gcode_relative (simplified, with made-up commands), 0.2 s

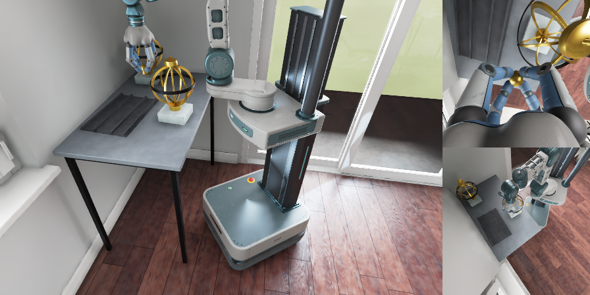R 450 -262 1042, 1 -1 -100, -37 93 -1, 23, tips 0 -20 157, 21 0 157, 0 21 157, -21 0 157. Base. Camera 653 804 1457, -37 -69 -62, -89 46 2

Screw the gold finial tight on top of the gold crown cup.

G91 G1 X-46.2 Y-11.9 Z34.2 A0.5 B0.3 C2.6 S8.2
